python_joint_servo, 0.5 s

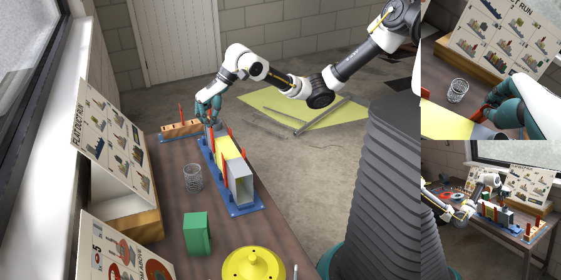R joints 26 28 105 27 -84 16, 554 -355 971, 10 11 -99, 99 -12 9, 0, tips 15 43 124, 24 52 125, 6 53 124, -10 43 56, -22 42 51. Torso joints 353. Base. Camera 809 524 1521, -23 -80 -56, -94 34 -10
arm.servo_j([0.454, 0.490, 1.826, 0.476, -1.474, 0.283])
arm.gripper.move(0.000)
arm.move_thumb(0.015, 0.043, 0.124)
arm.move_index(0.024, 0.052, 0.125)
arm.move_middle(0.006, 0.053, 0.124)
arm.move_ring(-0.010, 0.043, 0.056)
arm.move_little(-0.022, 0.042, 0.051)
torso.move(0.353)
base.move(0.000, 0.000, 0.000)

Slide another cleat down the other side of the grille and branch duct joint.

arm.servo_j([0.364, 0.454, 1.755, 0.439, -1.320, 0.243])
arm.move_thumb(0.021, 0.079, 0.102)
arm.move_index(0.018, 0.032, 0.115)
arm.move_middle(0.005, 0.036, 0.114)
arm.move_little(-0.021, 0.042, 0.051)
